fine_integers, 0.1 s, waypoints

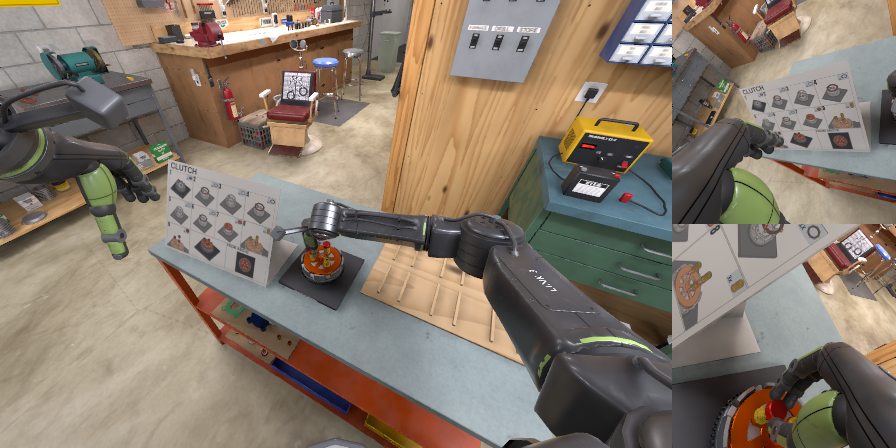R 595 -61 116, 1 1 -100, 100 8 1, 14, tips 13 33 124, 24 62 125, 6 61 125, -10 40 58, -21 40 53. L 424 193 427, 0 0 -100, -100 0 0, 96, tips 15 12 123, 21 -106 124, 4 -106 125, -13 -107 122, -28 -104 102. Base. Camera 106 -19 657, 72 -16 -68, -22 -97 0
59486,-6134,11579,-21315,-23057,-176,1390,1314,3269,12382,2416,6180,12533,642,6138,12536,-954,4013,5819,-2122,3989,5285,42411,19255,42651,22173,-22172,-5,9600,1502,1197,12309,2112,-10565,12424,402,-10618,12530,-1256,-10691,12154,-2816,-10436,10223,0,0,0

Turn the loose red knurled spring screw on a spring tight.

59441,-5733,11660,-27474,-15068,-93,54,1744,5071,11777,2191,5202,12232,595,5133,12112,-960,4104,5663,-2123,4095,5131,42411,19369,42638,22218,-22210,-17,9600,1500,1194,12310,2112,-10562,12425,402,-10616,12531,-1257,-10692,12153,-2817,-10435,10224,-2,36,-2
